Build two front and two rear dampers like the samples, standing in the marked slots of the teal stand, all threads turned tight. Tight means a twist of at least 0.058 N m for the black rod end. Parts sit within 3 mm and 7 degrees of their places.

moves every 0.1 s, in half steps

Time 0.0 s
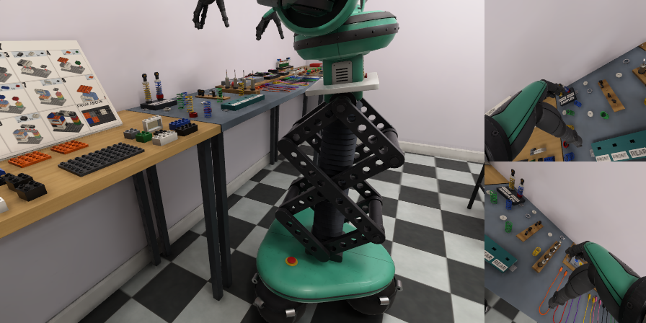C524 R536495587501600500409501541096t515488623i521606624m504606625r487607622l472604602e640436557 L476482538500600501591501458096t515512623i521394624m504394625r487393622l472396602e476454447

hold
B498497502
B494491506
B489482511
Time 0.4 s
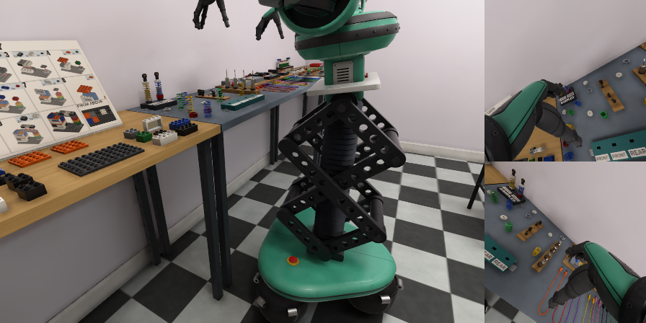C524 R536495587501600500408501540096t515488623i521606624m504606625r487607622l472604602e641436559 L476482538500600501591500459096t515512623i521394624m504394625r487393622l472396602e478454447

B484474516
B480468520
B478465522
B479466521
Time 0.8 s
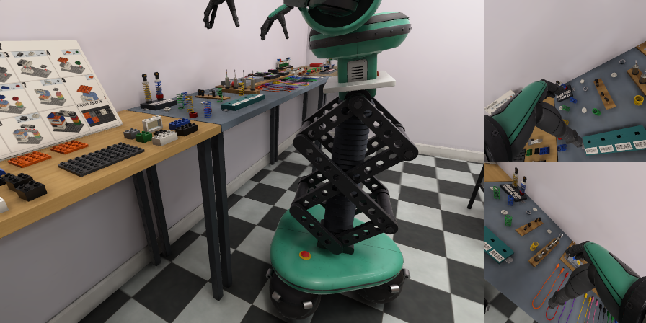C524 R542495593501600500406501535096t515488623i521606624m504606625r487607622l472604602e648436570 L485482541500600500593501464096t515512623i521394624m504394625r487393622l472396602e491454450

L499500498 B481471519
B485477515
B491485510
hold
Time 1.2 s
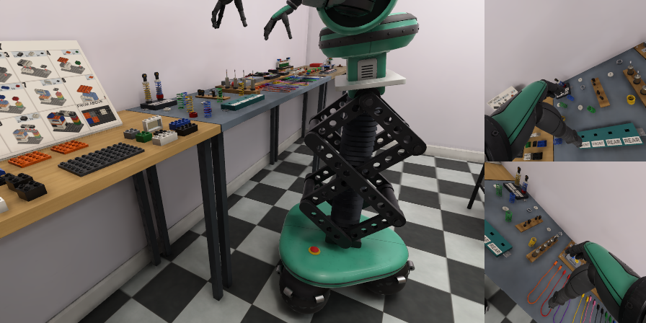C524 R547495599500600499405500531096t515488623i521606624m504606625r487607622l472604602e653436580 L493482544499600500595501468096t515512623i521394624m504394625r487393622l472396602e502454453

hold
hold
hold
hold
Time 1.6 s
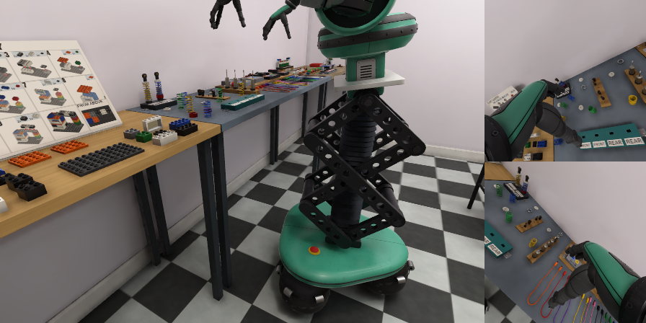C524 R546495598501600500405501531096t515488623i521606624m504606625r487607622l472604602e653436580 L491482543500600501595501468096t515512623i521394624m504394625r487393622l472396602e502454453

hold
hold
hold
hold
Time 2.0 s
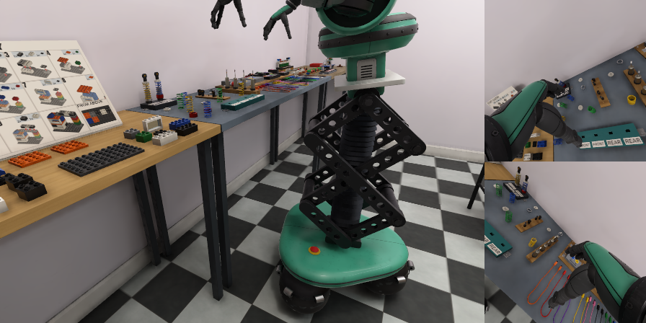C524 R547495598501600500405501531096t515488623i521606624m504606625r487607622l472604602e653436580 L492482544499600500595501468096t515512623i521394624m504394625r487393622l472396602e502454453

R500506500e501514504 L500506500e496520505
R500520500e501538512 L500520500e490556513
R498538501499500498500e500558513 L498540501499500498500e483588520
R496552501e497566510 L497554502e483604523
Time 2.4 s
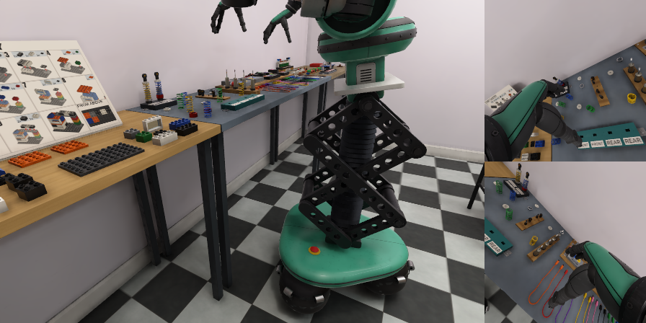C524 R546501598501600499405501531096t515488623i521606624m504606625r487607622l472604602e653443582 L491488544500600500595500468096t515512623i521394624m504394625r487393622l472396602e500464455

R496554501e497566502 L497556502e484600522
R499546498e500562497 L498548501e486588521
R502540499e501560494 L502542499e489580521
R503536500e500558493 L504536499e489576521
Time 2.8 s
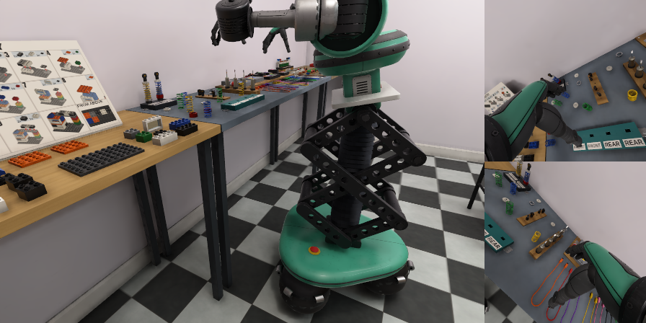C524 R546510598501600499405501531096t515488623i521606624m504606625r487607622l472604602e653456582 L491497544500600500595500469096t515512623i521394624m504394625r487393622l472396602e497484460

R503538500e501560492 L503536500e489570521
R502534499e503564490 L503530500e485550514
R503520498e503562490 L502518499e485528506
R503502498501500502500e504540495 L503502498500500503500e491506502
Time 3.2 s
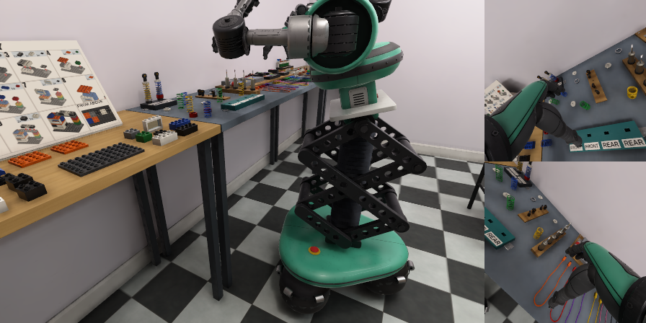C524 R546517598501600500405501531096t515488623i521606624m504606625r487607622l472604602e653469580 L491504544500600500595500469096t515512623i521394624m504394625r487393622l472396602e494495463

L504494499
hold
hold
hold
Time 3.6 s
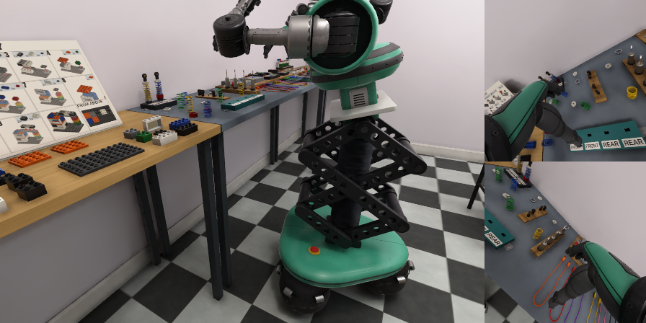C524 R547516598500600500405500531096t515488623i521606624m504606625r487607622l472604602e653471580 L492503544499600500595501469096t515512623i521394624m504394625r487393622l472396602e494495463

R498502501
Rr500497501
Ri501500500m501500500r500476499l501488505
Ri502500500m502500500r501442481l505457504
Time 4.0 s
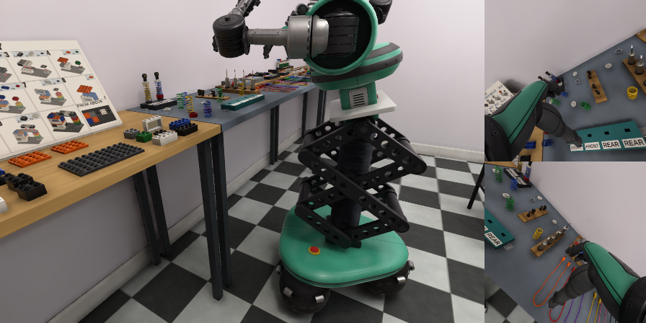C524 R546516598500600500405501531096t515488623i522605624m504606625r487590622l473597606e653471580 L492503544499600500595501469096t515512623i521394624m504394625r487393622l472396602e494495463

Ri502500500r502440455l507437480
Rr502462451l505450456
Rl503478458
Rr501499488
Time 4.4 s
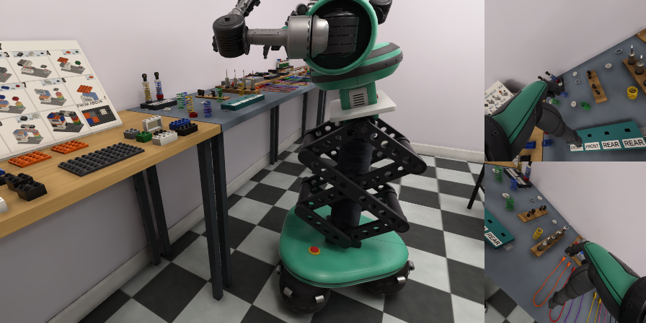C524 R546516598500600500405501531096t515488623i523606624m506606625r489539572l479538565e653471580 L492503544499600500595501469096t515512623i521394624m504394625r487393622l472396602e494495463

Rl500502493
Rt500503501i501493501m500496500r501501495l500501496 L499500496
R499498498t500509501i500488501m500491500r500501496e498508507 L498500481e492492476
R496494501500498500500t500511501i500486501m500488500e495514514 L497500460e485480451
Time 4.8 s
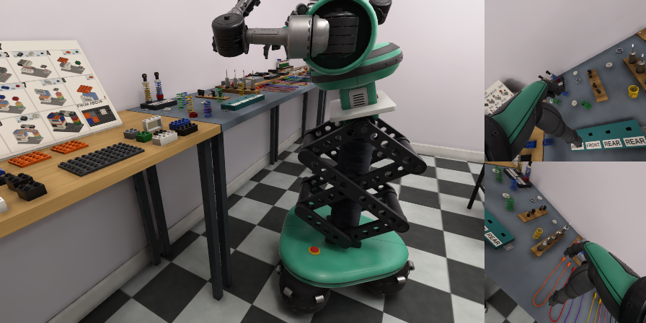C524 R546516598500600500405500531089t515494624i523596626m506600625r490540567l478539560e653471580 L491503541499600500595501469096t515512623i521394624m504394625r487393622l472396602e493494461

R491492502500496500500t500511500i500488500m500488500 L494498429502498499500e481468422
R482492503500494500500t500511500i500489500m500488500 L493500408502496499500e483462398
R465494507500492500500t500512500i500489500m500488500 L490500397499494498500e490454384
R448496511500486500500t500514500i500489500m501488500 L491500396499494498500e502452380
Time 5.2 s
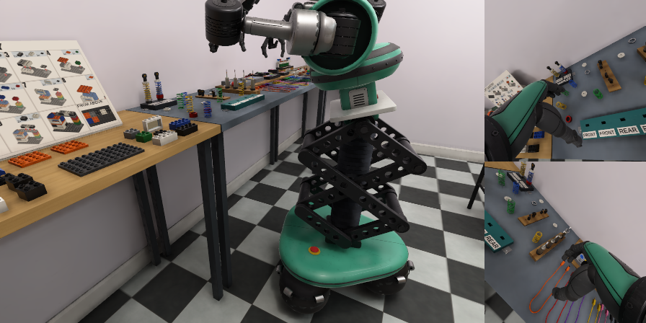C524 R541515600501600500403501526060t515508624i523581626m506585625r490540566l478539560e650472586 L490504522499600501596501472096t515512623i521394624m504394625r487393622l472396602e490487441

R430500518500482500500t500512500i500488500m501488500 L491500399499496498500e515452381
R419504522500478500500t500511500i500495500m500488500 L491498399499496498500e527454377
R411510522500478500500t500509500i500494500m500495500 L493500398499496498500e536464382
R410510520500478500500t500502500m500495500 L493498398499496498500e538490391
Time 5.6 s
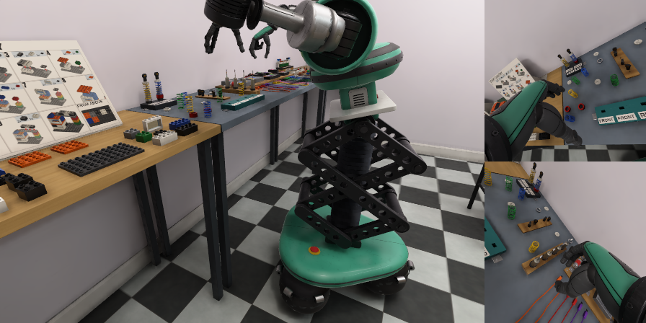C524 R524516604501600499401501510036t515521624i523572626m506573625r490540566l478539560e634477602 L488504501499600501597501474096t515512623i521394624m504394625r487393622l472396602e495478416

R410510520501478502500t500503500 L494500399499496498500e538514401
R411512522501476502500i500498499m500497499l500500499 L492500400499496498500e542524406
R411514525501476502500t499500500i500499500m500499500 L492500400499496498500e550526407
R413516524500478500500t500502500i500499500m500499500 L491500399499496498500e558528411
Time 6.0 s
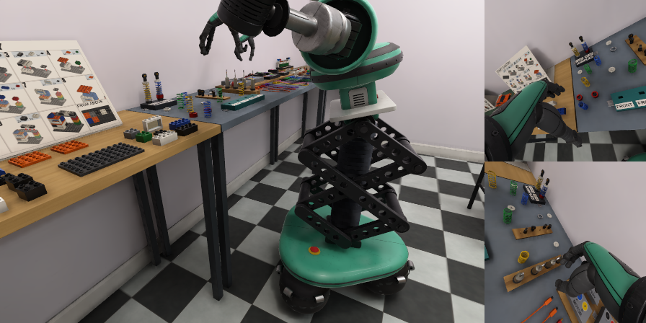C524 R505519609501600499400501493033t515522624i523569625m506570625r490540566l478539559e610497613 L486504480500600501597500477096t515512623i521394624m504394625r487393622l472396602e504482395

R410518520500478500500t500501500i500501500m500501500e377582503 L491500399500496500500e569528412
R413518518503478500500m499500500 L493500398500496500500
R424518515503478500500m500501500 L493498398500496500500
R437518513501482502500m500500501 L494498399499496498500
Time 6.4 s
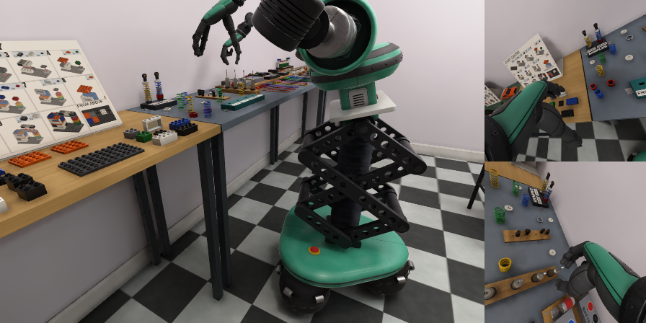C524 R488523613502600499403502478032t515523624i523570625m506570625r490540566l478539559e586511613 L484504459500600501598501480096t515512623i521394624m504394625r487393622l472396602e520488377

R453516511501486502500 L492500400499494498500
R469514509501492502500m500499500 L492500400
R484510505501496502500 L494500399500496500500
R494504502501498502500 L493500398500496500500
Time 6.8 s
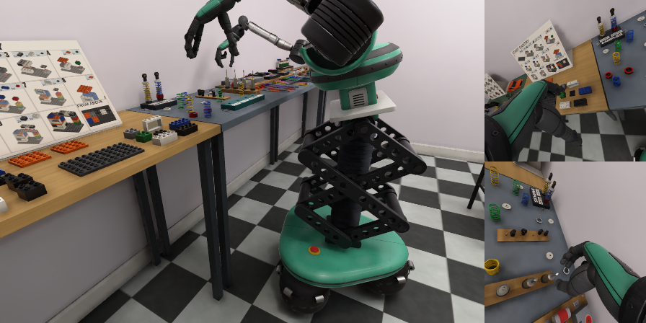C524 R482526615501600499404501472032t515523624i523570625m506570625r490540566l478539559e578512611 L482504438500600501599500483096t515512623i521394624m504394625r487393622l472396602e540494366

L493500398500496500500
L491500399498496501500
L492500400498494501500
L493500408e553520497
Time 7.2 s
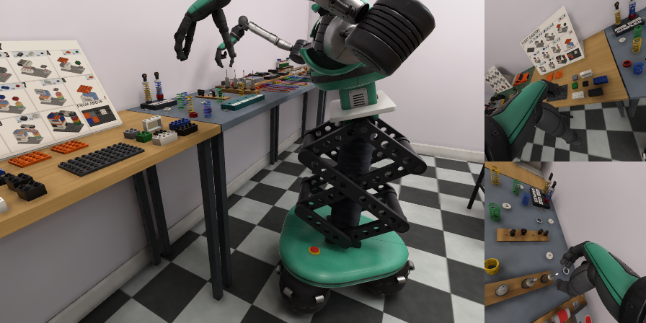C524 R482526615501600500404501472032t515523624i523570625m506570625r490540566l478539559e578512611 L480504416500600501599500486096t515512623i521394624m504394625r487393622l472396602e557498363

L497500430499496498500
L497500457
L498500481
hold
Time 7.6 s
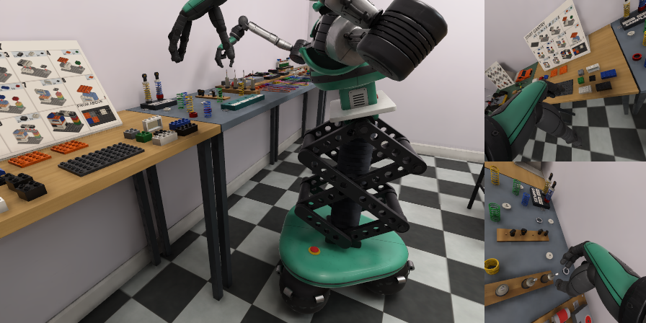C524 R482526615501600500404501472032t515523624i523570625m506570625r490540566l478539559e578512611 L480504408501600500599499488096t515512623i521394624m504394625r487393622l472396602e562500363

L500498500
hold
R500506500
R501524502
R501544502501500502500
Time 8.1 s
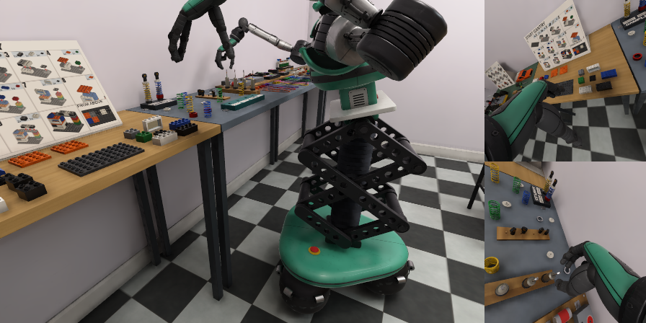C524 R482529615501600500404501472032t515523624i523570625m506570625r490540566l478539559e579513611 L480504408501600500599499488096t515512623i521394624m504394625r487393622l472396602e562500363

R500562500
R500566500
R500554500
R500536500t500504500i500497500m500496500
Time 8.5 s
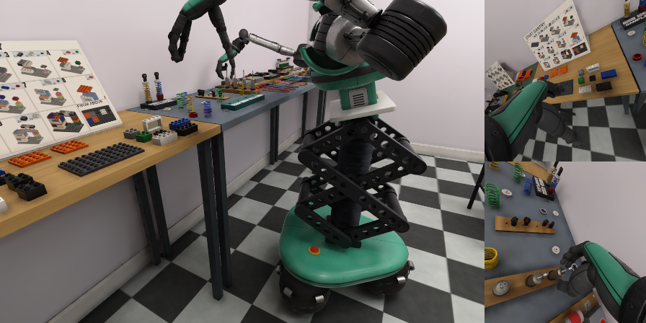C524 R482541615501600500404501472032t515523624i523570625m506570625r490540566l478539559e583517611 L480504408501600500599499488096t515512623i521394624m504394625r487393622l472396602e562500363

R500520500t500505500i500496500m500495500
R500510500t500505500i500496500m500495500
Rt500505500i500496500m500495500
Rt500505500i500496500m500495500
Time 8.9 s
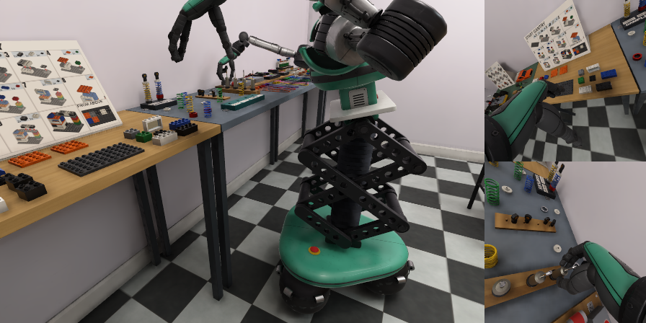C524 R482543615500600500404500472019t515529624i523565625m506563625r490540566l478539559e583518610 L480504408501600500599499488096t515512623i521394624m504394625r487393622l472396602e562500363

Rt500504500i500496500m500495500
Rt500505500i500496500m500495500
Rt500500499i500496500m500494500
Rt500503499i500499500m500499499
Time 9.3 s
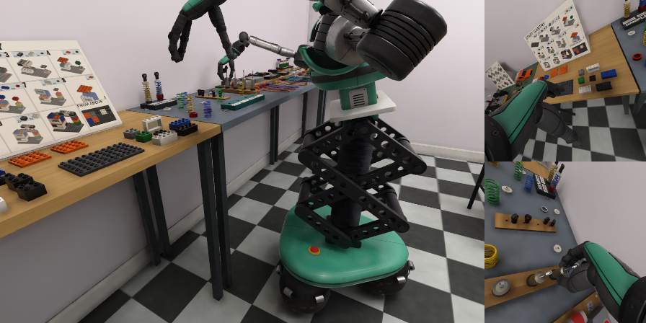C524 R482543615500600500404500472014t515531625i524562626m506559626r490540566l478539559e583518610 L480504408501600500599499488096t515512623i521394624m504394625r487393622l472396602e562500363

Rt501509497i500498499m500498498r500500499l501500499
Rt501515496i499496498m500496497r500500497l501500497
R502496499t501516495i499494498m500494497
R502486499t501514496r500500497
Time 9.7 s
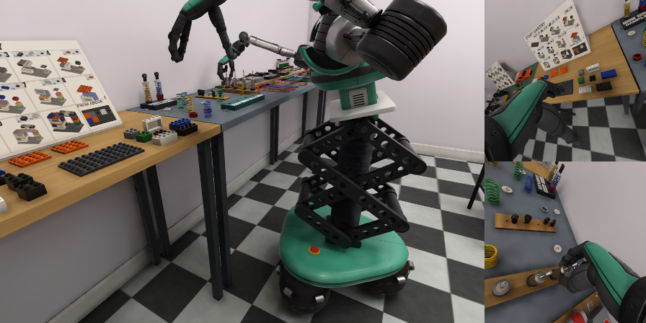C524 R482543615500600500404500472012t515534624i524562625m507559625r490540563l479539557e583518610 L480504408501600500599499488096t515512623i521394624m504394625r487393622l472396602e562500363

R500472500t501513496i499493498m499493497r500500497l501501498
R500456500500506500500l501501498
R501438494500514500500r500500497l500501498
R503424480500524500500
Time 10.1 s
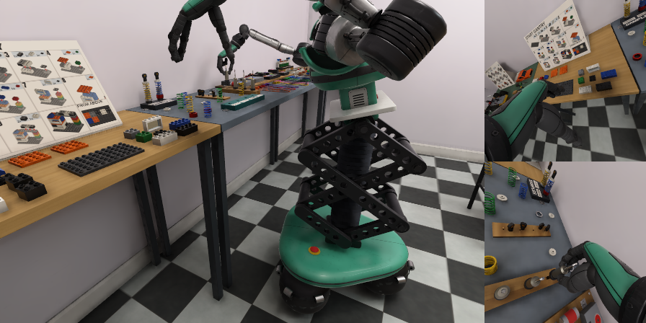C524 R482533614500600500402500479011t515534624i524562625m506558625r490540560l479540554e582516611 L480504408501600500599499488096t515512623i521394624m504394625r487393622l472396602e562500363

R503418465500532500500m500495498r500500497l500500498
R503426445500536500500
R506440428500536500500r500501498l500501498
R506458415500536500500
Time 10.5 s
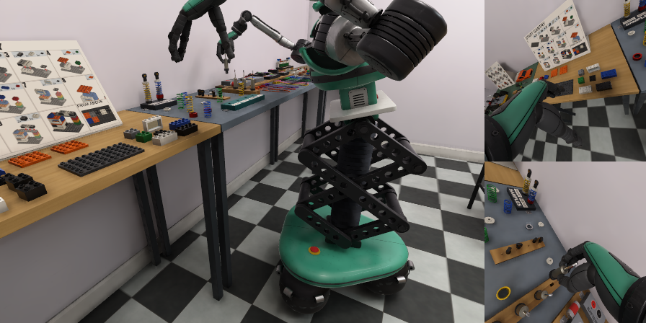C524 R483519602500600500400500504011t515534624i524562625m506558625r490541558l479541552e580512611 L480504408501600500599499488096t515512623i521394624m504394625r487393622l472396602e562500363

R507472410500536500500e476490495
R506484405499536498500i498492498r499501499l500501499
R506492405499538498500
R506500402499538498500
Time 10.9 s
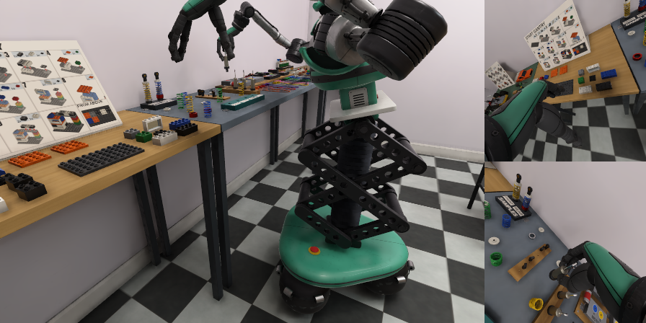C524 R484516582501600500405500531011t515534624i524562626m506558625r490542557l478542551e573511609 L480504408501600500599499488096t515512623i521394624m504394625r487393622l472396602e562500363

R506504402500536500500i499492497r500501499
R505506404500536500500e439488473
R506512405500536500500e441468475
R507516407500538500500e441454472
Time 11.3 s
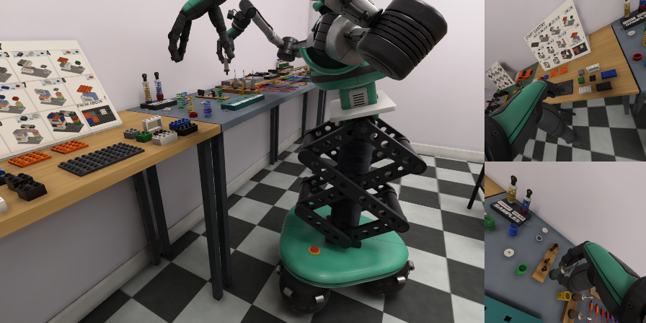C524 R485517564500600501414500552011t515534624i524562625m506558625r490542556l478542551e561509604 L480504408501600500599499488096t515512623i521394624m504394625r487393622l472396602e562500363

R507520407499536498500e439452466
R506520405499536498500e437440460
R507526407499536498500e439426453
R507528410500538500500e442420443
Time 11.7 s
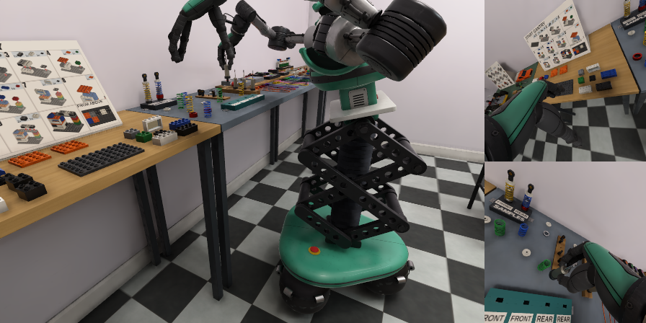C524 R487523542501600501433500574011t515534624i524562625m506558625r490542556l478542551e548496596 L480504408501600500599499488096t515512623i521394624m504394625r487393622l472396602e562501363

R505530411498538501500e445424431
R506536412498538501500e446440423
R506540418500536500500e451458422
R504544426499532498500e456476423
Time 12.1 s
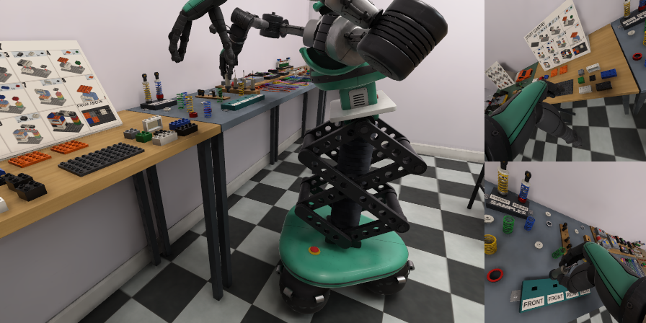C524 R488531525501600501455499589011t515534624i524562625m506558625r490542556l478542551e536483580 L480504408501600500599499488096t515512623i521394624m504394625r487393622l472396602e562500363

R502540440497528500500e468484434
R504532462498520501500e481484452
R504524482500512500500e491486472
R502512493498506501500e498488487
